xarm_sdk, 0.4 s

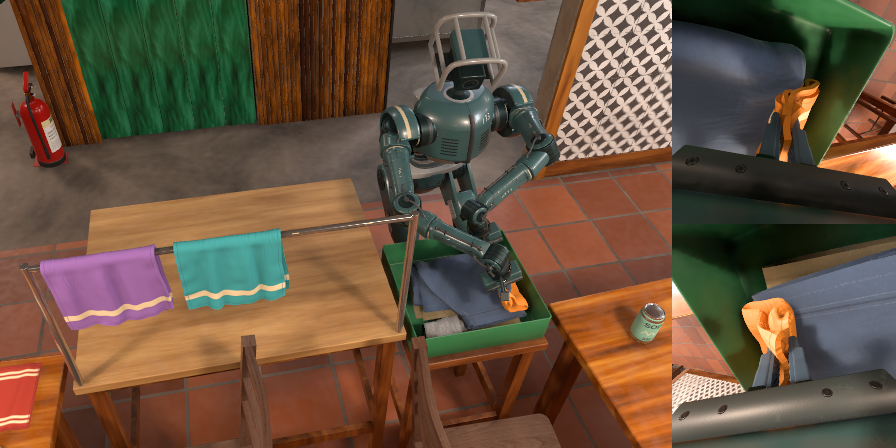R 590 -79 785, -7 38 -92, -13 -92 -37, 12. L 462 -63 797, 15 35 -93, 13 92 37, 10. Base. Camera 1573 -994 2242, -68 25 -69, 34 94 1
right.set_servo_cartesian([590.5, -79.3, 785.3, -158.2, 6.3, -5.4])
right.set_gripper_position(93)
left.set_servo_cartesian([461.9, -63.4, 796.9, 158.5, 5.1, 170.1])
left.set_gripper_position(75)
base.move(0.0, 0.0, 0.0)

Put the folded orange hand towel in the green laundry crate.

right.set_servo_cartesian([589.7, -88.6, 771.3, -157.0, 6.3, -5.1])
right.set_gripper_position(57)
left.set_servo_cartesian([460.1, -75.3, 782.9, 157.9, 5.2, 170.2])
left.set_gripper_position(43)
base.move(-0.1, 0.0, 0.0)
